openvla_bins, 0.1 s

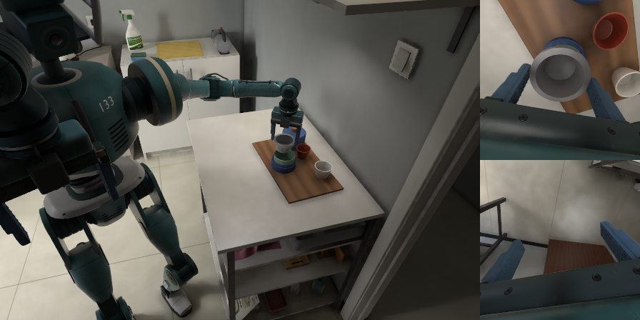R -239 72 418, 0 77 64, 76 -42 50, 110. L 172 -83 1152, 0 76 65, 94 22 -25, 81. Base. Camera 812, 0 -77 -64

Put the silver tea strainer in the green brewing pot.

128 128 128 128 128 128 255 129 130 127 128 128 128 164 128 128 128
